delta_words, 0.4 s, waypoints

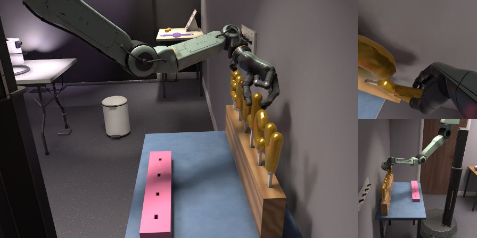R 230 357 955, -26 66 -70, 94 1 -34, 25, tips 20 33 149, 31 78 150, 7 76 150, -13 49 73. Base. Camera 670, -2 39 92, 100 4 0

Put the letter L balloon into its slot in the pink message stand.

R left 20 up 15 away 5 ccw 7 close 15t502523493i498487496m500490496r500502495 B500500501
